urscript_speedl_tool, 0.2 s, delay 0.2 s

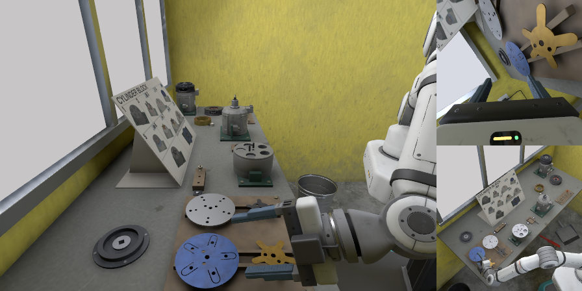R 43 295 271, -90 37 23, 23 86 -46, 76. Base. Camera 369, 0 40 92, 100 1 0

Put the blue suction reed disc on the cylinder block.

speedl(in_tool([-0.004, 0.005, 0.054, -0.01, -0.01, -0.03]), a=5)
rq_move(78)
set_base([0.000, 0.000, 0.00])
